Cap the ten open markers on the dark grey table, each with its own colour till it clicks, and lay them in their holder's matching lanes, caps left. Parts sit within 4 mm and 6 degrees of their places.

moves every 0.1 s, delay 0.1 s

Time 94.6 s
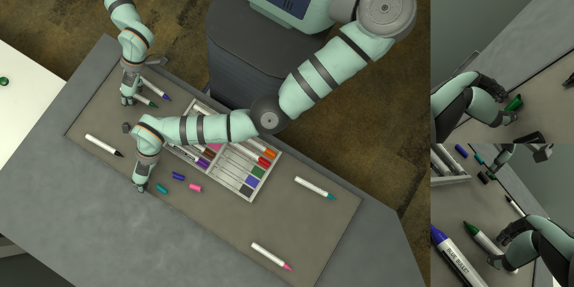C579 R446764338500600500452500412027t513520604i518559605m503560605e428710427 L454764278500600500533500594028t513481605i518440606m503440606e535702307

L502502500
hold
hold
L501499501
hold
hold
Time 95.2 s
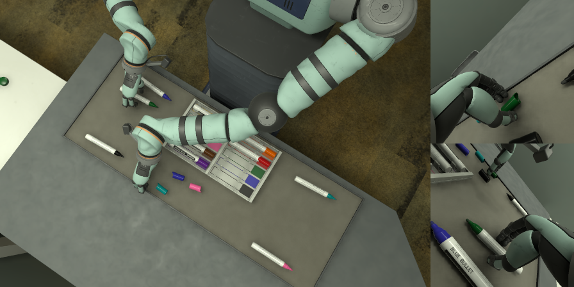C579 R446765338500600500452500412028t513519604i518560605m503560605e429711427 L454765278500600500533500594028t513481605i518440606m503440606e534702308

Lt499501500
Li500501500m501501500
R500500501
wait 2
Rt499500500 Lm499500500
Lt500501500
Rt499504500i500496500m500496500 Lt500495500i500506500m499505500
hold
Rt500504500i500495500m500496500 Lt500495500i500506500m500506500
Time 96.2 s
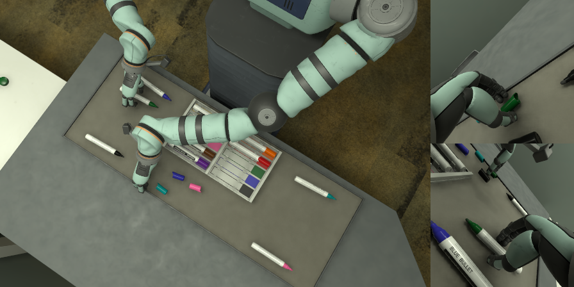C579 R446765338500600500452500412027t513519604i518559605m503559605e429711427 L454765278500600500533500594027t512481605i518441606m503442605e534702308

Rt500504500i500495500m500496500 Lt500495500i500507500m500506500
Rt500504500i500495500m500496500 Lt500496500i500507500m500506500
Ri500494500m500496500 Lt500495500i500508499m500506500
R502500501t500503500i500493499m500496500 Lt500500499i500507499m500501499
Rt500504500i500493499m500496500 Lt501494498i500505498m501502498
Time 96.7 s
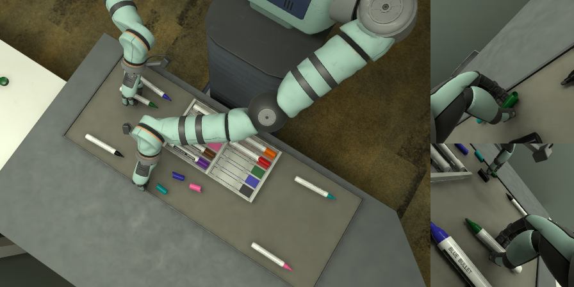C579 R445765338500600499452499412017t513525604i518555606m503553605e429711427 L454765278500600500533500594014t513475605i518448606m503449606e534702308

Rt500499500i500493499m500501500 Lt501489496i499507497m501503498
Rt500502500i500498500m500499500 Lt502485496i499508497m500504499
Rt501507498i499496498m500498499 Lm500504499
Rt501513496i499494497m500496498
Ri499493497 L502497500
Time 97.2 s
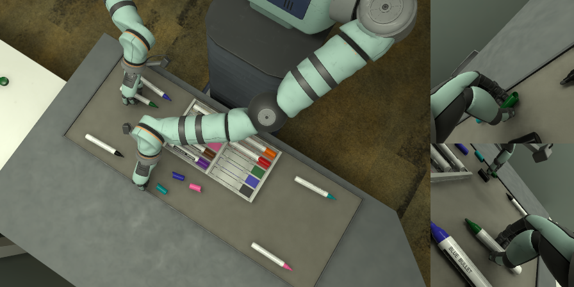C579 R446765338500600500452500412013t513525605i518550606m503551605e429711427 L454765279500600500533500594011t513474604i518450606m503450606e534702308

Rt501513496i500493498m500496499 L502493500t501488496i499509497m500505498
R501495499i500492498 L502485500500503499500e503492489
R502486498 L504477500499506497500e505487484
R505473492500500498500 L505472500497514494500e509488481
R510461482499500494500 L507470501495525491500e514488477
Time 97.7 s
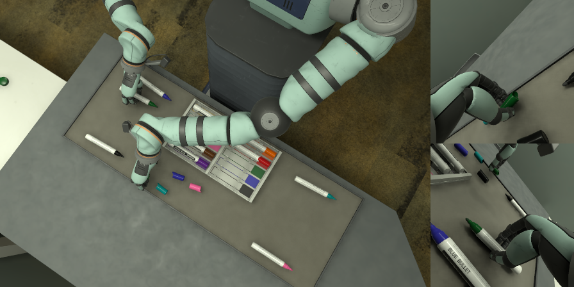C579 R446763338500600500452500412011t513527604i518550605m503551605e428710427 L454760278502600499537500593011t513474604i517449606m503450606e536699303

R515460469497502485500 L509470501494534491500e519487473
R519468458493505474500 L511470501495539491500e524487473
R522479451491508465500 L513471501494541493500e528489473
R523490448490510461500 L515472501492542497500
R523498447488512458500 L517472501487542502500
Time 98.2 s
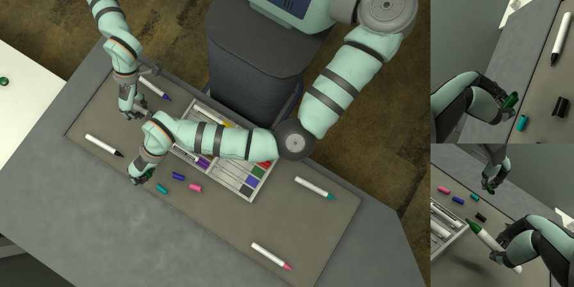C579 R455746319536593490448511415011t513527604i518550605m503551605e426709413 L459744278511598482585500553011t513474604i517450606m503450606e548693289

R524505447485514456500 L519473501481539507500
R525512451483515457500 L522475502472534509500
R523516458482514460500 L523478503463528511500
R517516469485511470500 L522482503458522510500
R510515482490508484500 L520488502456514507500
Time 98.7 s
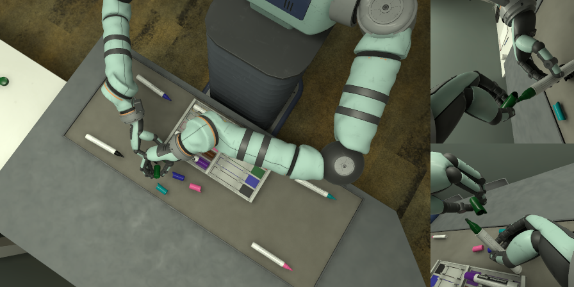C579 R469748290584533458448533421011t513527604i518550605m503551605e443727401 L468730278477578442597516483011t513474604i517450606m503450606e571690277

R505510491494506493500 L514494501462506506500
R502505497 L504501502476501505500
L499504502487499504500
hold
hold
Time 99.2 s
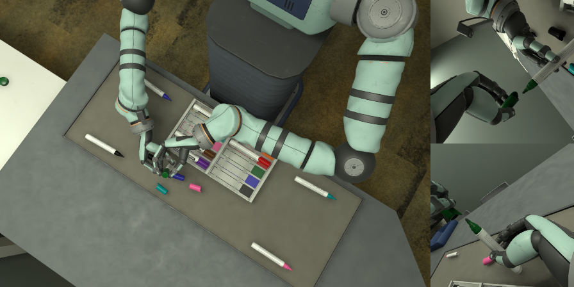C579 R472752284584515448447533422011t513527604i518550605m503551605e451732398 L473727277463533413593511464011t513474604i517450606m503450606e579700280

hold
hold
Lt500488497i500509497
L500499501500499500500
L499499501
hold
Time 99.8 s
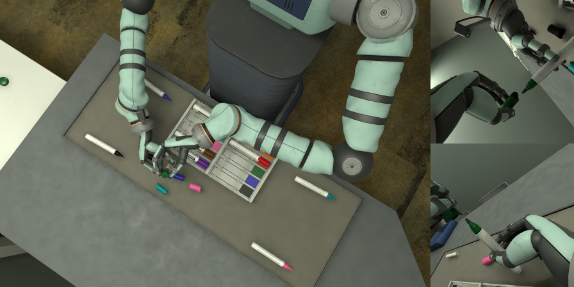C579 R472752284584515448446533422011t513527604i518550605m503551605e451732398 L473727277463532413593511465011t512474604i518450606m503450606e578701280

R501498501
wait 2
R501498501 L500498499
L498498497499501499500
L497498497497502497500
R501497501500499500500 L498499498497501496500e495490496
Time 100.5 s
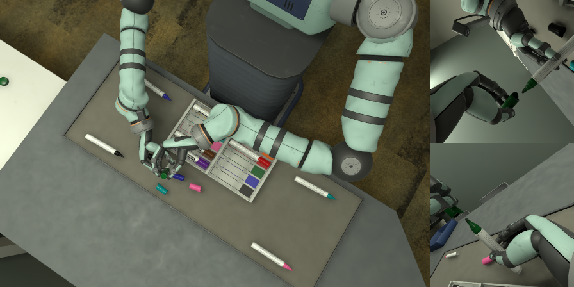C579 R472752284584515448446533422011t513527604i518550605m503551605e451732399 L472727276463532413593510464011t512474605i518450606m503450606e578700280

L500498499498501498500
hold
L501498501500500500500
hold
R500499501 L500499501
R500501502 L500503503
